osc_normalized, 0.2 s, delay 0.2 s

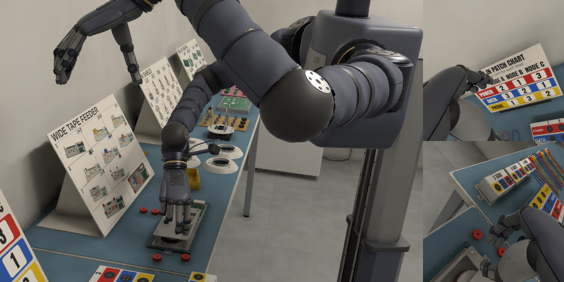R 397 -6 74, 0 0 -100, -5 100 0, 25, tips 15 27 124, 23 67 125, 6 67 126, -10 41 66, -21 39 59. L 561 254 502, 0 0 -100, -100 0 0, 96, tips 15 12 123, 21 -106 124, 4 -106 125, -13 -107 122, -28 -104 102. Base. Camera 475 1068 699, -12 -93 -35, -99 10 7

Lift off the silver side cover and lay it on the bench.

[0.045, -0.153, -0.001, -0.001, 0.009, -0.638, 0.46, 0.000, 0.000, 0.000, 0.000, 0.000, 0.000, 0.000, 0.000, 0.000, 0.000, 0.000, 0.000, 0.000, 0.000, 0.000, 0.000, 0.000, 0.000, 0.000, 0.000, 0.000, -1.00, 0.000, 0.000, 0.000, 0.000, 0.000, 0.000, 0.000, 0.000, 0.000, 0.000, 0.000, 0.000, 0.000, 0.000, 0.000, 0.000, 0.000, 0.000]
